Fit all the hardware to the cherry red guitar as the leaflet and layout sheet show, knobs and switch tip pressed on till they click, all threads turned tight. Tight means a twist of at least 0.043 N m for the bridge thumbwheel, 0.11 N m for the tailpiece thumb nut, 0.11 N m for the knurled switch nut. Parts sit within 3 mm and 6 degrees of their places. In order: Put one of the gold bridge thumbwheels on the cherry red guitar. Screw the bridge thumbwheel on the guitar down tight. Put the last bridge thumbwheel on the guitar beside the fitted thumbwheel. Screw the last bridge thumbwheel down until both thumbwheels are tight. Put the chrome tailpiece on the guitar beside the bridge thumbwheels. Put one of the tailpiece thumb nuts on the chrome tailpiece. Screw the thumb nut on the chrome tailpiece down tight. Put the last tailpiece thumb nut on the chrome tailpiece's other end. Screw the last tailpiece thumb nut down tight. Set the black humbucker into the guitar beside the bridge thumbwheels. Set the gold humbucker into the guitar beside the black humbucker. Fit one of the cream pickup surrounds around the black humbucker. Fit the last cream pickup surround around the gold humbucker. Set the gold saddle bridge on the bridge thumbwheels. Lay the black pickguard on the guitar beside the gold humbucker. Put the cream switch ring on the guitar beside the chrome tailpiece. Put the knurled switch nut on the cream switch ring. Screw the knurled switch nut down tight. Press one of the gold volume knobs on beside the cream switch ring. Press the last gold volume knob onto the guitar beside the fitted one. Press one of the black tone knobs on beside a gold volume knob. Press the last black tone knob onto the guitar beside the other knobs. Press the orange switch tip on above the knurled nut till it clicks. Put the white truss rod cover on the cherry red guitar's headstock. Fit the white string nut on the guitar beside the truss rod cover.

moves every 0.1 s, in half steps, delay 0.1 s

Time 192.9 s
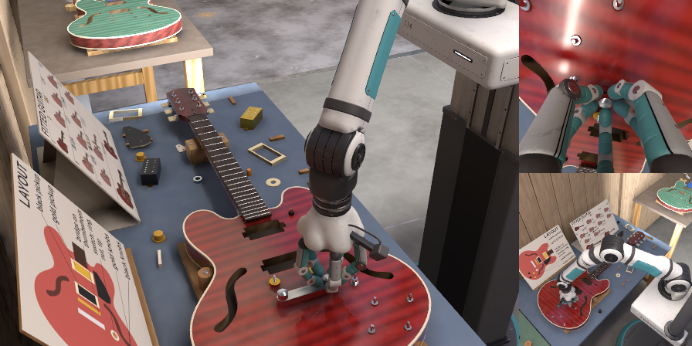C534 R521677431500600500401500514022t500481646i518494646m511515646r489515646l482494646e559538487

R499498503500394500500
R501498502500394500500
R501498502500396500500i501499500
R502498504500396500500
R502498504500394500500
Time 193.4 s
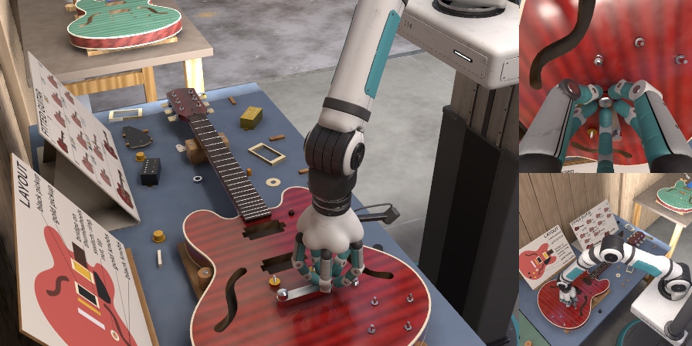C534 R521677431500600500433500426023t500481646i518494646m512516646r488516646l481494646e559538487

R501496502500394500500
R501496502500394500500
R502498504500394500500
R502498504500394500500
R501498502501396502500
